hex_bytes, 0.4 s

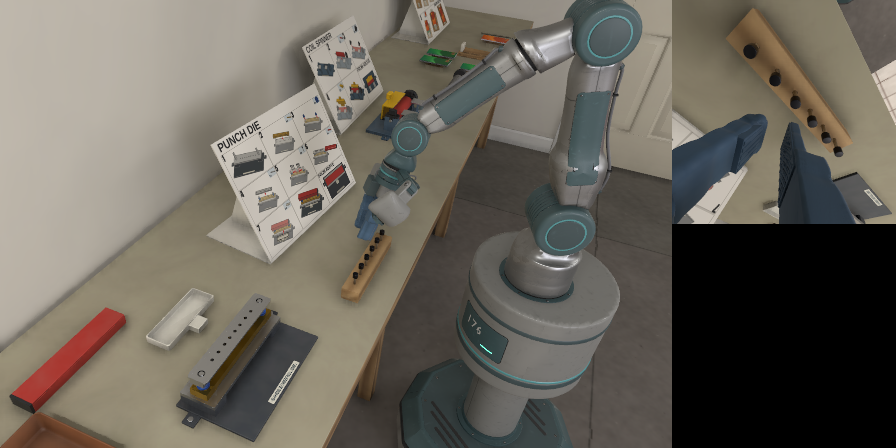R 109 724 943, -30 95 -11, 20 -5 -98, 19. Base. Camera 820, 4 60 80, 100 -6 0

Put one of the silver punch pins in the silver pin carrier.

9D565477683F7FC91ECB1800800800
